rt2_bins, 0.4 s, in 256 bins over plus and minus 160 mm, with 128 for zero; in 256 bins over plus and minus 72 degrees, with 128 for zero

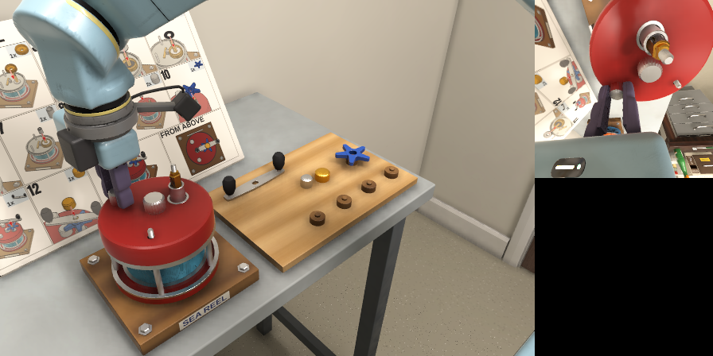R 556 380 129, 0 0 -100, -99 -11 0, 17. Camera 137 515 449, 62 -52 -59, -65 -76 -1

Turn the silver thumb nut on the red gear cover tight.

0 129 134 129 128 128 42 255
